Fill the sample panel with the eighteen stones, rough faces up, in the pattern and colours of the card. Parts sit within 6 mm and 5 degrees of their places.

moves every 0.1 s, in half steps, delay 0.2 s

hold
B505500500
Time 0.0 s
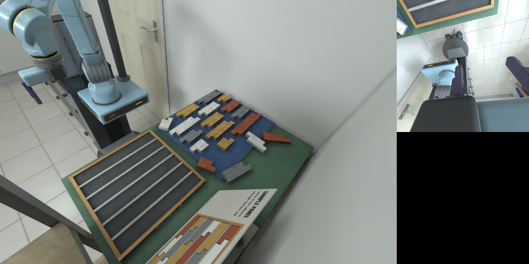C548 R399598370500600500431500428072e381536449

B515500500
B523500500
B519500500
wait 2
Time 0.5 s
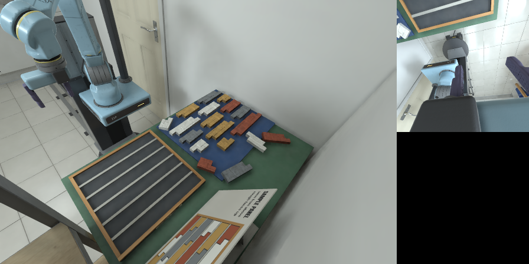C548 R404598365500600500431500428072e386536444

hold
hold
hold
R501502501500500500488
R512508508
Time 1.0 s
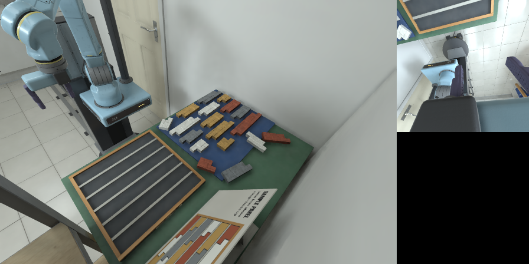C548 R404598365500600500431500428072e386536444

R526516514500498500500
R544528525500490500500
R561540534500482500500
R573548541500472500500
R581552547500462500500
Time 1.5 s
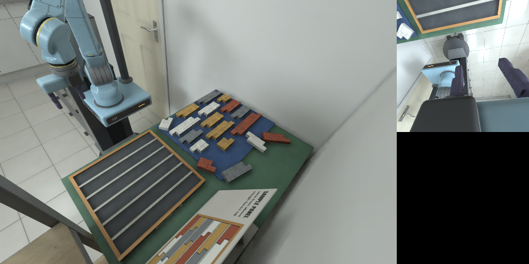C548 R413604371500600500436500423060e387535446

R586556549500458500500
R587556551500456500500
R586556549500454500500
R587556551499450499500
R586556549500450500500
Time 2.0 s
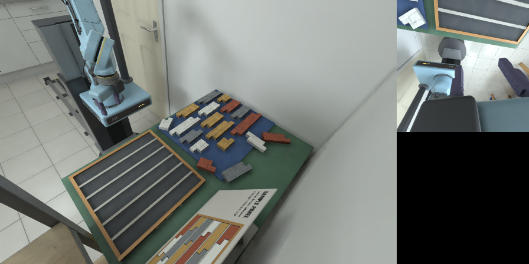C548 R436619384500600500471500404060e393536446

R584556550500450500500
R586556549500450500500
R587556551500448500500
R586556549499450499500
R587556551500450497500
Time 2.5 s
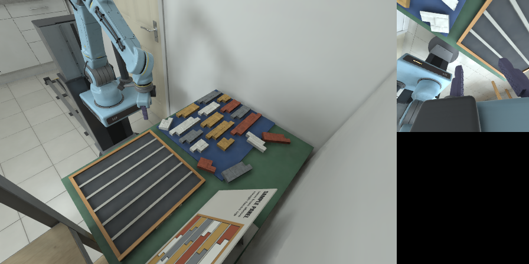C548 R459634398499600500519500402060e405540441

R587556551501450499500
R586556546500454500500
R583564546500458500500
R575568543499460499500
R554568529499468499500
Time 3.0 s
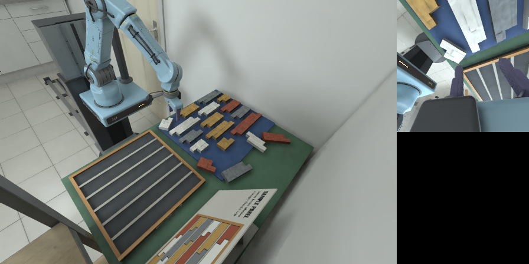C548 R482651412499600500559501420060e423549436

R529564517500476500500
R513550505501488499500
R503532500
R499516499
R499506499
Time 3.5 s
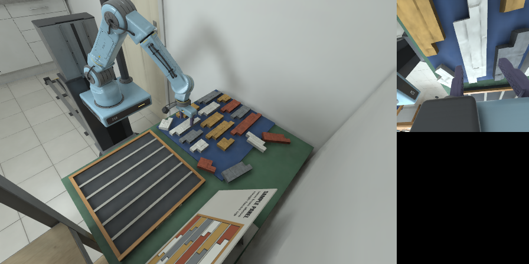C548 R490665416500600500573500432060e434557432

hold
hold
hold
R499512501
R498524504499500501500
R498528504
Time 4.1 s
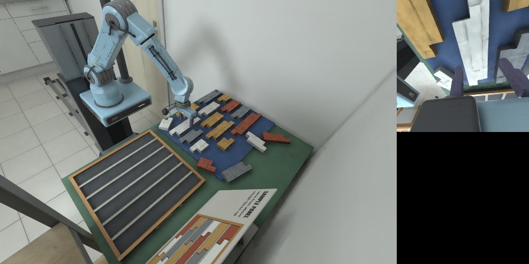C548 R490666416500600500573500432060e435557432

R499526501
R499520499
R500512500
hold
hold
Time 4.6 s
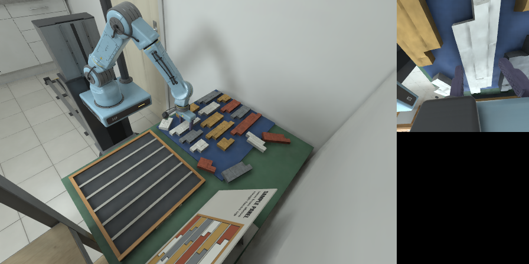C548 R489673417499600500573500432060e438560431

hold
R500500500500500500483
hold
hold
hold
hold
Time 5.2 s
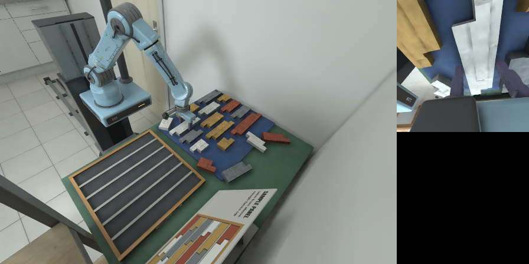C548 R489673417499600500573500432050e438560431

hold
R500492500500500500490
R500476500
R500454492
R498434477
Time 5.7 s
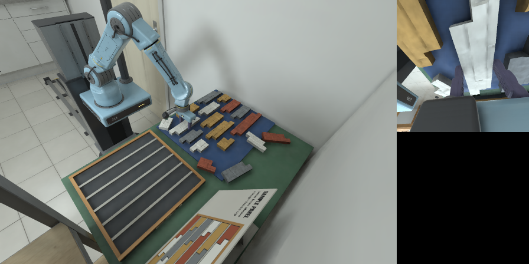C548 R489671417499600500573500432049e437559431

R495438450500502500500
R490460415
R486482390
R487494385
R488498383499502499500
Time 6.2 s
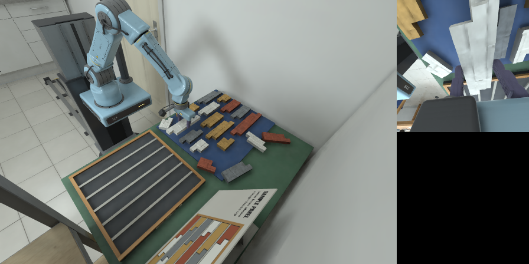C548 R488659399499600500573500431049e430557425

R487500382
R488500383
R487500382
R487500382
R488498383500502500500
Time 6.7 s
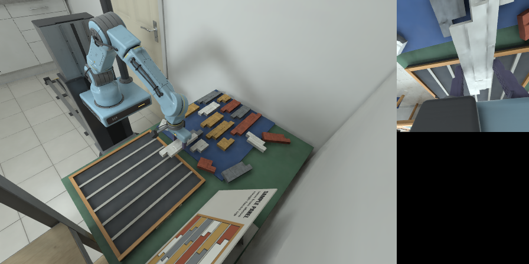C548 R485659368500600500572500431049e428566409

R488500383
R487500385
R487500388
R489500402499502499500
R491502410
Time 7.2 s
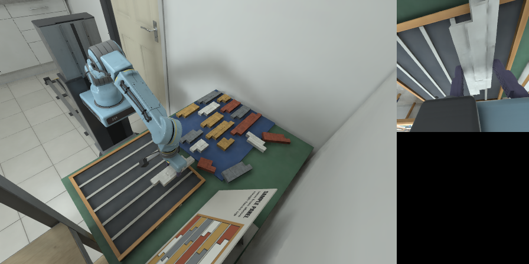C548 R481659336500600500572500430049e429583393

R492510423
R493522433
R496526457
R498526480
R500516497
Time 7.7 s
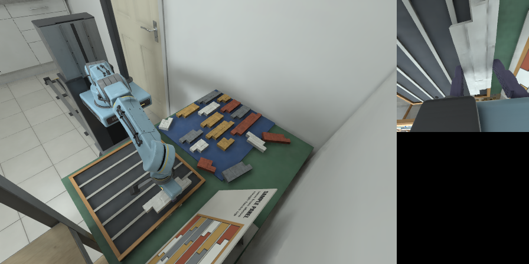C548 R480663317500600500571500430049e431606383

hold
R500500500
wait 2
R503506500
R504512502
R503520503
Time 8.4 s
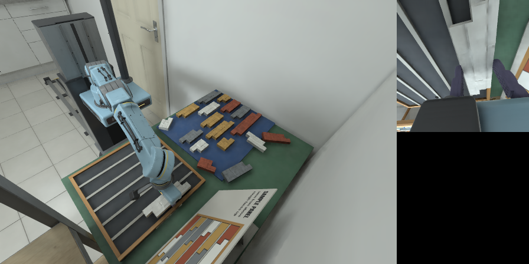C548 R480665317500600500571499430049e431608382

R501524501
R500524500
R500518500
R499508499500500500500
R500504500
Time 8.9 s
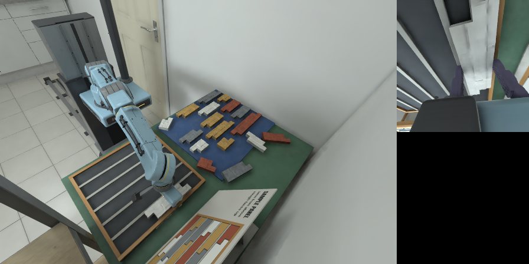C548 R480671317500600500571500430049e432609382

R500502500
hold
hold
R500504500501500499515
R500504500501500499511
hold
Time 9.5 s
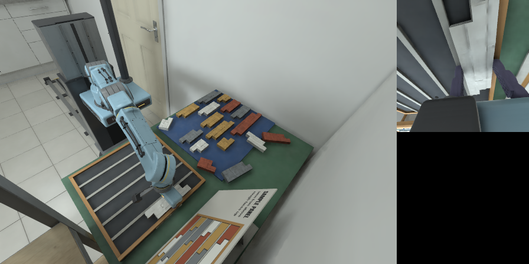C548 R480672317500600500571500430049e432610382

hold
R500492500
R500476500
R509456510
R523444528
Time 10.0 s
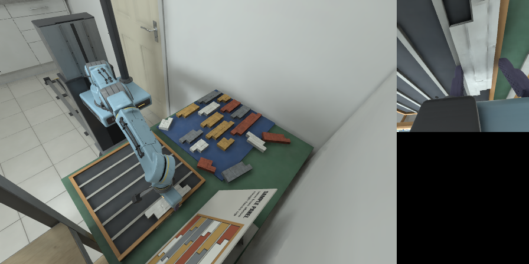C548 R480671317501600500571500430060e432609382

R544450552
R563472575499498501500
R577492593
R579498596
R579500596
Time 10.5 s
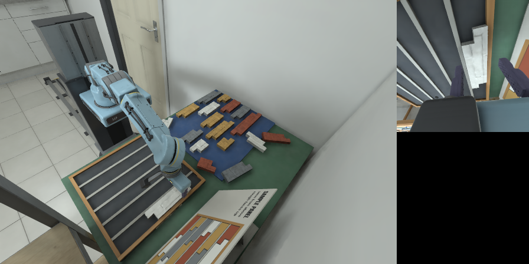C548 R491661330500600500572500430060e437597391

R578500594501498499500
R577500593
R578500591
R581500594
R578500594500498500500
